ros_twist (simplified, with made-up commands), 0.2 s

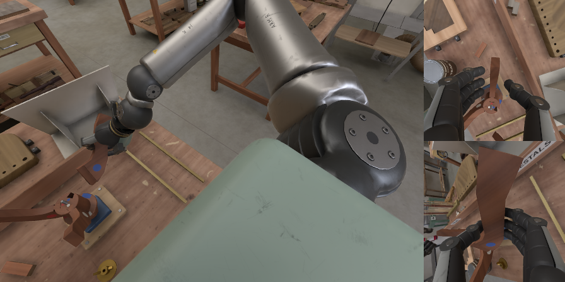R 558 -25 1032, 54 46 -70, -17 -75 -63, 29, tips 0 -25 144, 23 21 147, 0 21 147, -23 22 147. L 573 266 1092, 11 28 -95, 91 -41 -2, 35, tips 0 27 145, 23 -25 147, 0 -25 147, -23 -26 146. Base. Head -46 56. Camera 105 -51 1508, 38 -40 -83, -72 -69 0

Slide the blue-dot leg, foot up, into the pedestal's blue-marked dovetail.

right_twist: {linear: {x: 0.015, y: 0.085, z: 0.048}, angular: {x: 0.03, y: -0.65, z: 0.39}}
right_gripper: {position: 0.014}
right_thumb: {thumb_x: 0.000, thumb_y: 0.000, thumb_z: 0.000}
right_index: {index_x: 0.000, index_y: 0.000, index_z: 0.000}
right_middle: {middle_x: 0.000, middle_y: 0.000, middle_z: 0.000}
right_ring: {ring_x: 0.000, ring_y: 0.000, ring_z: 0.000}
left_twist: {linear: {x: 0.000, y: 0.000, z: 0.000}, angular: {x: 0.00, y: 0.00, z: 0.00}}
left_gripper: {position: 0.035}
left_thumb: {thumb_x: 0.000, thumb_y: 0.000, thumb_z: 0.000}
left_index: {index_x: 0.000, index_y: 0.000, index_z: 0.000}
left_middle: {middle_x: 0.000, middle_y: 0.000, middle_z: 0.000}
left_ring: {ring_x: 0.000, ring_y: 0.000, ring_z: 0.000}
cmd_vel: {linear: {x: 0.000, y: 0.000}, angular: {z: 0.00}}
head: {pan: 0.00, tilt: 0.00}
